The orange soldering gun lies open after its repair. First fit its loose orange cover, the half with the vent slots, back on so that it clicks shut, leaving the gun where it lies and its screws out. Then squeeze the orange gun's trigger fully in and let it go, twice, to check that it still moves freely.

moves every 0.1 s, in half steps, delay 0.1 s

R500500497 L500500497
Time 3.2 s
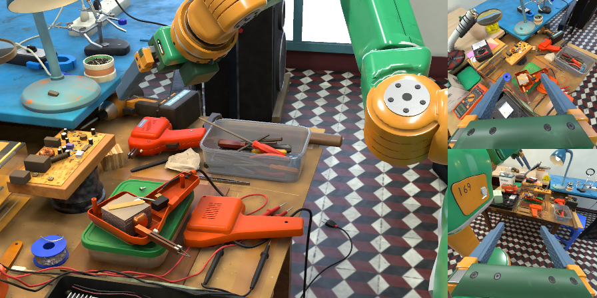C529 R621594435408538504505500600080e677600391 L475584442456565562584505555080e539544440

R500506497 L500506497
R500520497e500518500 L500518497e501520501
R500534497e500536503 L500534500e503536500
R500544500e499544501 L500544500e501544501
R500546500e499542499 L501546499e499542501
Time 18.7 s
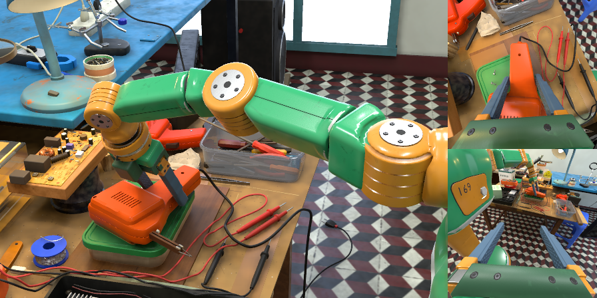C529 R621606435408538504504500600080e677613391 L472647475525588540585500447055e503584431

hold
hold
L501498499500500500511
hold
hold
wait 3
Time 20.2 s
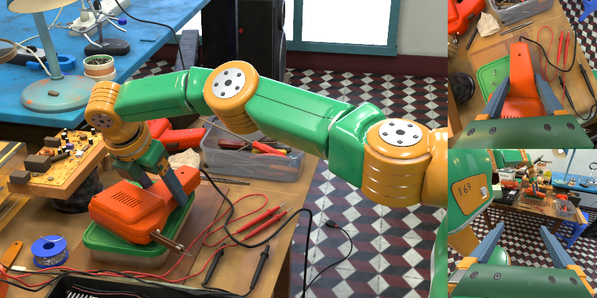C529 R621606435408538504504501600080e677613391 L472647475525588540585500447055e504584432

hold
hold
hold
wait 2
L501498499500500500511
hold
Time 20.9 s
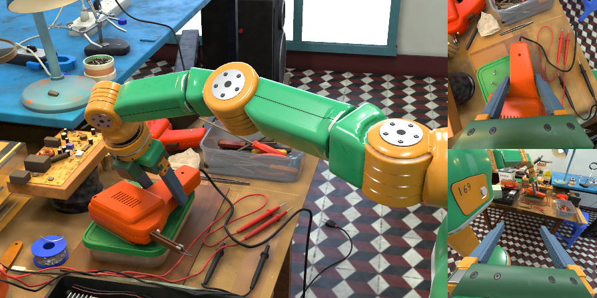C529 R621606435408538504504500600080e677613391 L472647475525588540585500447056e504584431

hold
L501500496
hold
hold
hold
L501480499501500499514
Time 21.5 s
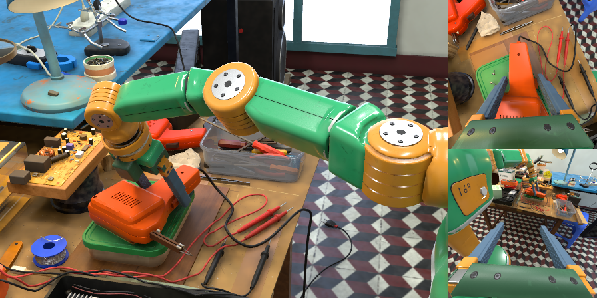C529 R621606435408538504504500600080e677613391 L472647475525588540585500447066e504584431

L503456497
L510430490
L522412479
L539412460499500501500
L552426444
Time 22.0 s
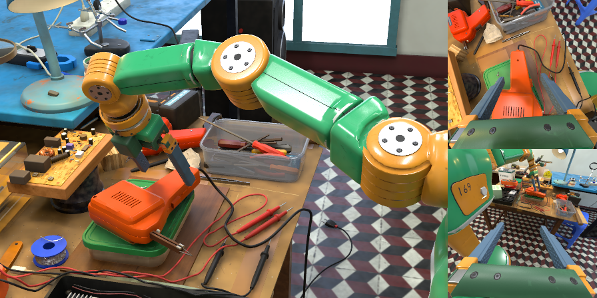C529 R621606435408538504504501600080e677613391 L474633473525588541585500448080e507574433

L549442447
L539458460
L523478478
L510494490499502499500
hold
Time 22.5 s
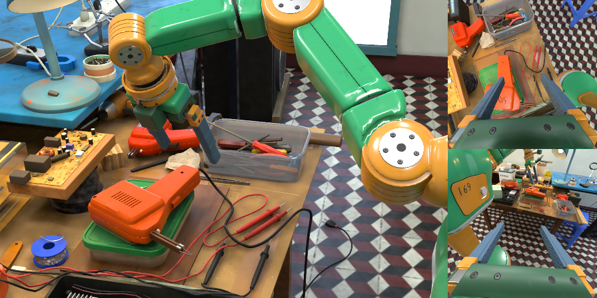C529 R621606435408538504504500600080e677613391 L484619463524588541586501448080e520559435

hold
hold
hold
hold
L500498497
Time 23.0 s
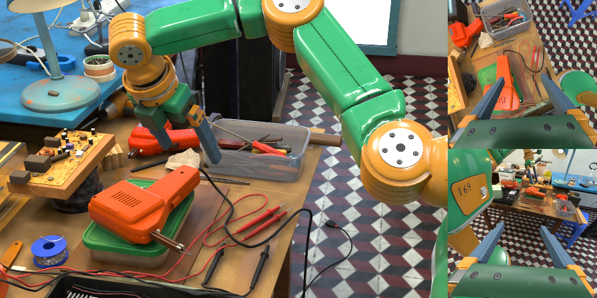C529 R621606435408538504504500600080e677613391 L484619462525588541585500448080e520559435

hold
hold
hold
L501500499
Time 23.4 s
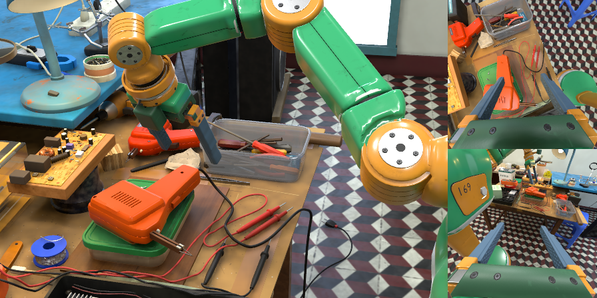C529 R621606435408538504505500600080e677613391 L484619462525588541585500448080e520559435

done
